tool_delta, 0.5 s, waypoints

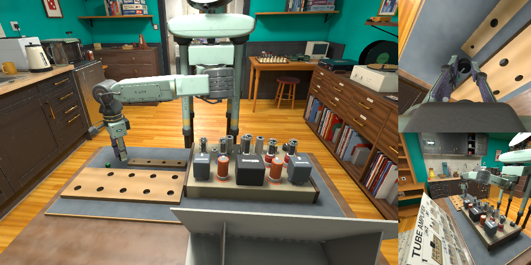R -302 452 663, 0 100 0, 58 0 -81, 26. Base. Camera 514, -1 48 88, 100 2 0

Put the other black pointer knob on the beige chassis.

R605562449500500574474 B500500500
